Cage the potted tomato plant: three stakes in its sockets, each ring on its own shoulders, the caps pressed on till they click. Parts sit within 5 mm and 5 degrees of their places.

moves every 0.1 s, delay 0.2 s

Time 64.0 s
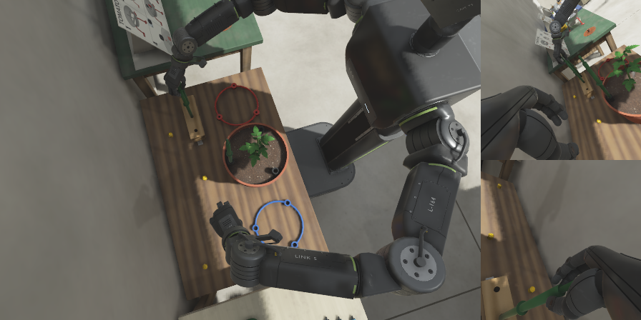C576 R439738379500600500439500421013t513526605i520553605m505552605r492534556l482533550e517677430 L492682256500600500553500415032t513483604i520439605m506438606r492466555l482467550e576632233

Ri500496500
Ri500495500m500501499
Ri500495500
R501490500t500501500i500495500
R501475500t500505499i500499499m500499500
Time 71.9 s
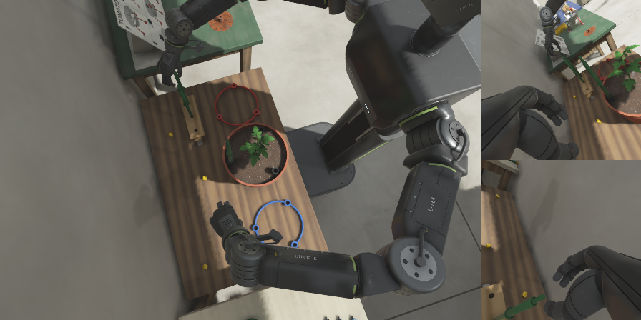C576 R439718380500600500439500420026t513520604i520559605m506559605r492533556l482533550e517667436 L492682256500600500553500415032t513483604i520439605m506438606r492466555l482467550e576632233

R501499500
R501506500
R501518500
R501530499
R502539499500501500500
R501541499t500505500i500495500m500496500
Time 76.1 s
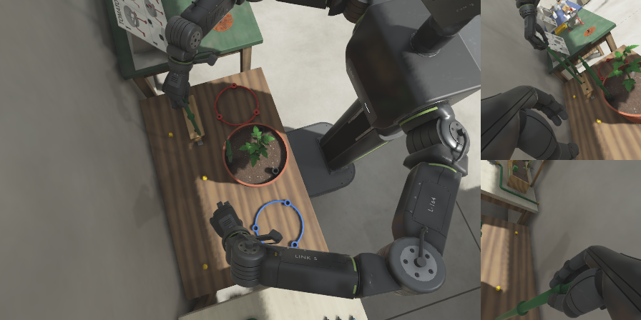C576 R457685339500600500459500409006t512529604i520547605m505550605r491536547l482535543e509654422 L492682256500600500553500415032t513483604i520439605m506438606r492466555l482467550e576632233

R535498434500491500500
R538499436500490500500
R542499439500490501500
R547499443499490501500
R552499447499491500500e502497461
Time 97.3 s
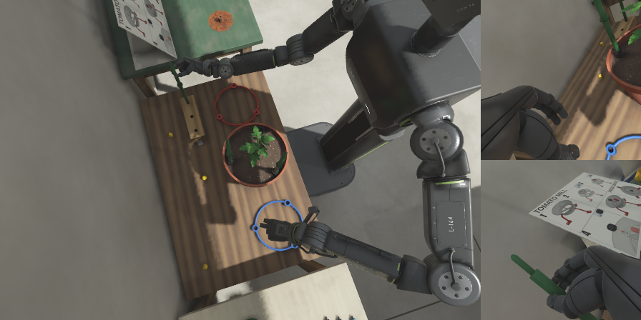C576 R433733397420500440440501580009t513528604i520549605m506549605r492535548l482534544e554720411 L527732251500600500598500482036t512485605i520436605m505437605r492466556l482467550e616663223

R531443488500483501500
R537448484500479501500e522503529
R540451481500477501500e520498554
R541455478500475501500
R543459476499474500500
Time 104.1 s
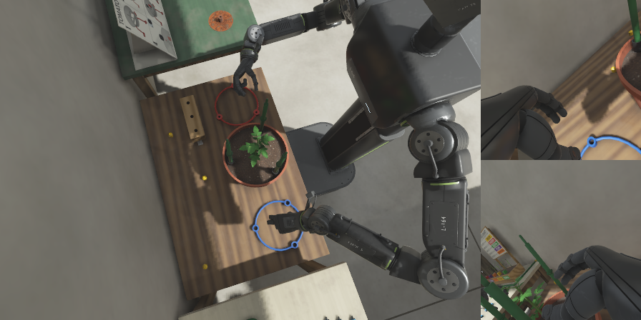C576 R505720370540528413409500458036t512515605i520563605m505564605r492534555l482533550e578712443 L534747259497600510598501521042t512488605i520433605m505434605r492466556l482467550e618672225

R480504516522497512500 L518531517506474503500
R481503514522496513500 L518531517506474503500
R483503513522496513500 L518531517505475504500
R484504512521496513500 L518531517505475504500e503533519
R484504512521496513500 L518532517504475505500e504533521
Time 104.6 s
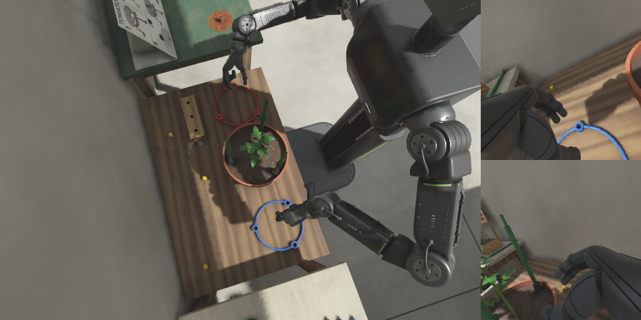C576 R495724377537559428411499454036t513515605i520563605m505564605r492534555l482533550e567705450 L541760265489598516584501554042t512488605i520433605m505434605r492466556l482467550e620683230

R484503511521496514500 L518532517504475505500
R485503511521495514500 L519533517504475505500
R485503511521495513500 L518538517504475505500
R485504511521496513500 L518547517503476505500
R485505511521496513500 L515557514502480504500e500538539
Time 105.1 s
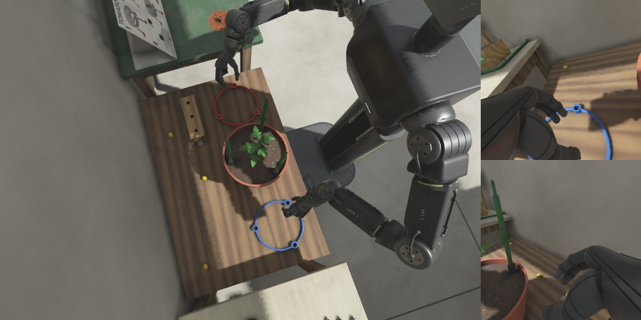C576 R488726383527583451415497448036t513515605i520563605m505564605r492534555l482533550e560699453 L547773272477596517561501579042t512488605i520433605m505434605r492466556l482467550e622697238

R485504510521496513500 L510565510501487503500e494535539
R485504510521495514500 L506565506e490529535
R486504510521495513500 L503559503
R488504509519496512500 L503543501
R490503507516497510500 L502524500
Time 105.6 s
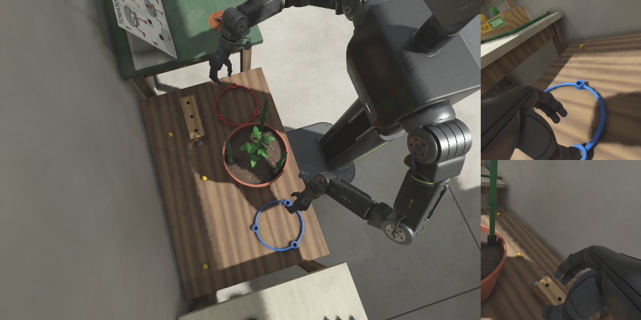C576 R481729388513597479419498442036t513515605i520563605m505564605r492534555l482533550e554695454 L552795277468594513539501592042t512488605i520433605m505434605r492466556l482467550e621711253

R493502505511498508500
hold
hold
hold
hold
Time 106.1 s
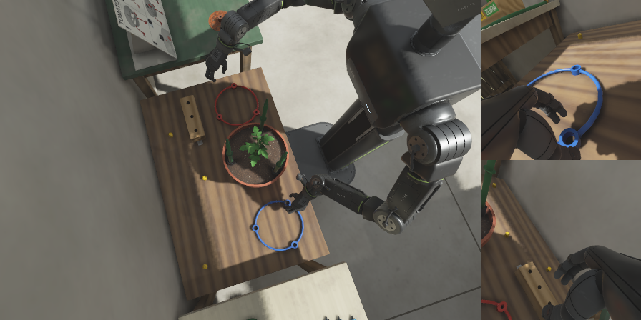C576 R476730392501600500422500438036t513515605i520563605m505564605r492534555l482533550e551694454 L552806277468594513539501592042t512488605i520433605m505434605r492466556l482467550e619715259

hold
hold
R501499499 L500500499
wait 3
L501507500501499500500
L501515499t500496500i500503500m500502500
L502520499t500494500i500505500m500505500
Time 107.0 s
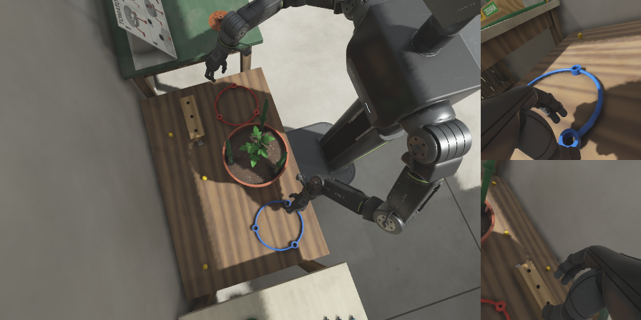C576 R476730392500600500422500438036t513515605i520563605m505564605r492534555l482533550e551694454 L552807277468594513539501592042t512488605i520433605m505434605r492466556l482467550e619715259

L502520499t500494500i500505500
Lt500495500i500505500m500505500
L501507500t500495500i500505500m500504500
Lt500495500i500505500m500504500
Lt500495500i500505500m500504501
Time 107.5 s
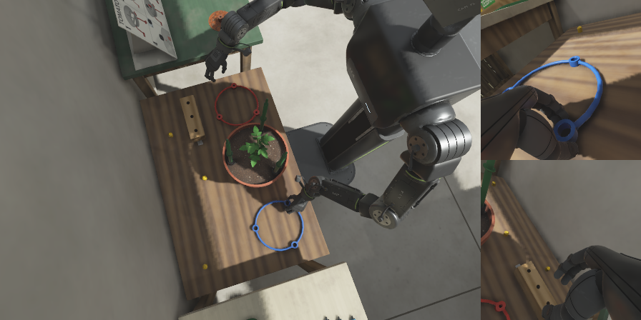C576 R476730392500600500422500438036t513515605i520563605m505564605r492534555l482533550e551694454 L552813277468594513538500592029t512481605i520440605m505440605r492466556l482467550e617718264

L501501500501500499500t500500499i499500500
Lt500497499i499502499m499500500
Lt501490498i499505499m500503499r500500499l500500499
L501502501t502483496i499508498m500506498r500500497l501500498
R505504499500502499500t500497500i500503500m500503500 L501493501t502480494i499510497m500509497
R512512499499507499500 L501479501i499511497l501500498e505491485
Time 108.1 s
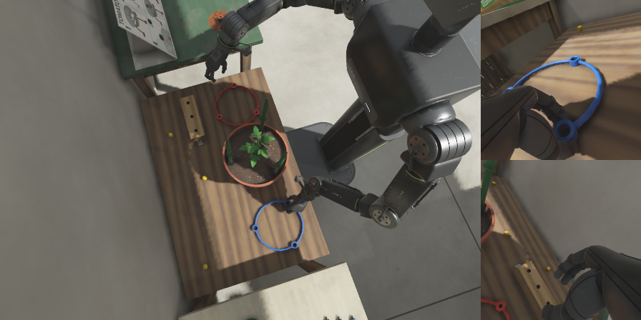C576 R476730392500600500422500438036t513515605i520563605m505564605r492534555l482533550e551694454 L552813277469594513538500592025t512479605i520442605m505441605r492466555l482467550e617718264

R521522499497514498500 L499460497500502500500r500500498l500500498e510483472
R528531499496519498500t500499500 L497445494500505500500t501484495i499509498m499507498r500500498e512475462
R533537499495523498500 L493436490500510501500t501483495i498510498m499508498r500500498l500500498e511467456
R534540499495524498500 L490432486500514501500r500500498e508461453
R535541499494525498500 L487431483500518501500i498511497m500509497r500500498l501499498
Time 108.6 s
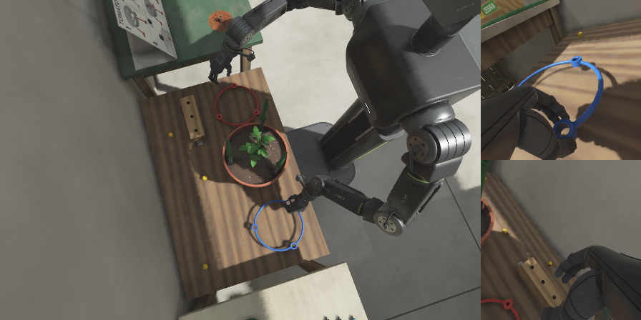C576 R481736391502600497415500448041t512512605i520566605m505566605r492534555l482533550e556697454 L552804276469594514540499592023t513477604i521443605m505441605r492466552l482467547e620714257

R535542499494525498500 L484431483500519500500r500500498
R535542500494525498500 L482431484500520500500
R536542500495525499500 L479431485500521500500r500499498l500500499
R536542500495525500500 L477431486500521501500
R536542500495525500500 L475432486501521501500
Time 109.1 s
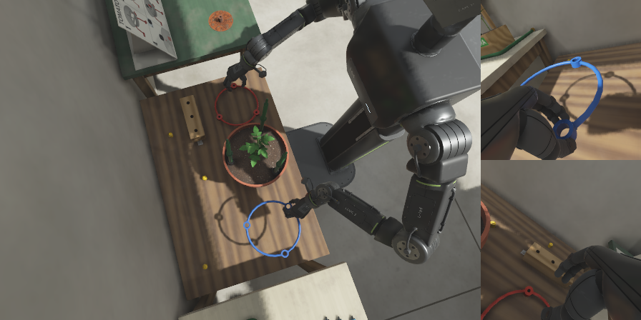C576 R495753391502599488402500480041t512512605i520566605m505567605r492534555l482533550e575708448 L546776270473594520559499581023t512477604i520443606m505441605r492466549l483466544e622697239

R536542500494525500500 L475432487501521501500
R536543500494525500500 L475432488500521501500
R535548500495524501500 L477431488500521501500
R532556500495523501500e537508457 L480429488500521501500
R526564499496518501500e517506471 L485429488500521500500
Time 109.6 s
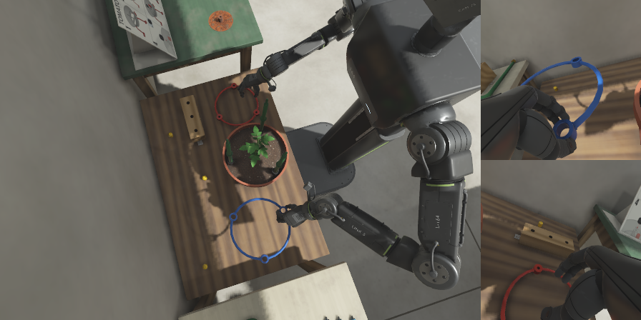C576 R508770390497598480401500515041t512512605i520566605m505567605r492534555l482533550e597716434 L537750265480594528579499561023t512477604i520443606m505441605r492465548l482466544e621678227

R518570499498511501500e496507483 L489428488501521501500
R510567499e483509489 L493427489501520501500
R505559500500502500500e478509490 L497427489501520501500
R502543501e482508491 L501427488500519501500
R501524501 L503427488500520501500
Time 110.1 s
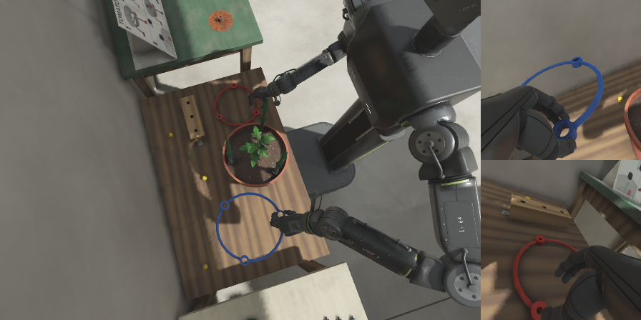C576 R517795390491597477407500537041t512512605i520566605m505567605r492534555l482533550e604720422 L531722260489594532593499536022t512477604i520443606m505441605r492465548l482466544e624660223

L504429493500521501500
L504434501501523500500
L503444512501524500500
L502457524501525500500
R500500501 L501471534501525501500
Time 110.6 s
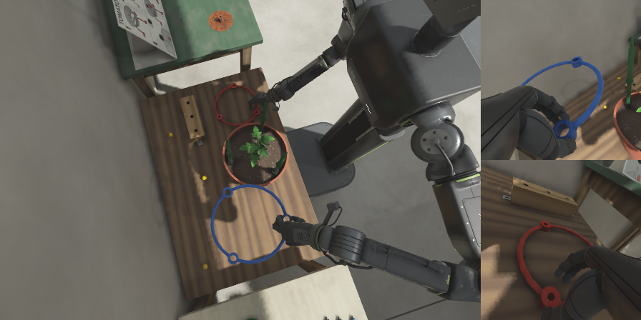C576 R518806390491597477407500538041t512512605i520566605m505567605r492534555l482533550e599722419 L532694256497594534600500509022t512477604i520443606m505441605r492465548l482466544e628650223

L501483543501526500500
L500492549501526500500e467518497
L500497553500525500500e461519499
L500500555500525500500e458519501
L500501556500525501500
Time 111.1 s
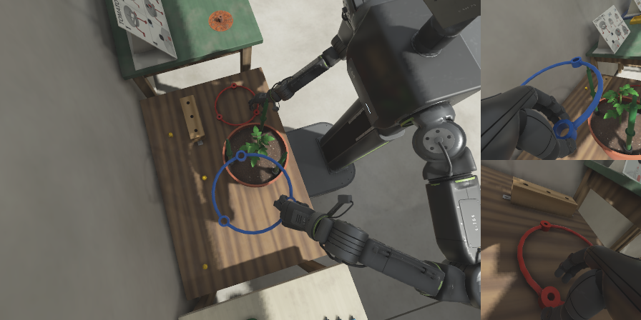C576 R518806390491597477407500538041t512512605i520566605m505567605r492534555l482533550e599722419 L533682268509594533597500474022t512477604i520443606m505441605r492465548l482466544e620655222

L501502557501525501500
L501503559501524501500
L502507557501520500500
L503511551500514500500
L503511539500508500500
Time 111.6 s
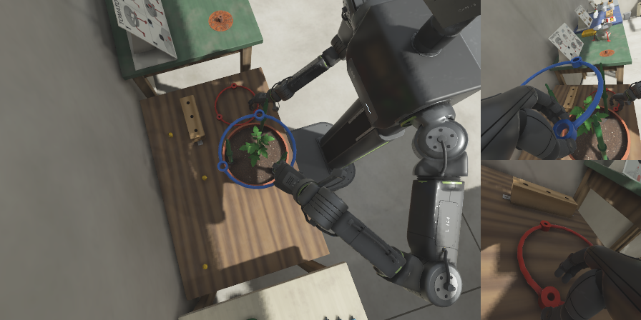C576 R518806390491597477407500538041t512512605i520566605m505567605r492534555l482533550e599722419 L533683290520594528582500443022t512477604i520443606m505441605r492465548l482466544e601663224

L503508524
hold
hold
hold
hold
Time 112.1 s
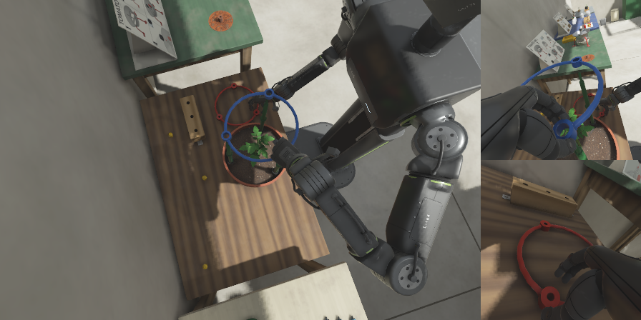C576 R518807390491597477407500538041t512512605i520566605m505567605r492534555l482533550e599722419 L533687305524594525574499433022t512477604i520443606m505441605r492465548l482466544e590668227

hold
hold
R500500502 L501499501
R499500502
hold
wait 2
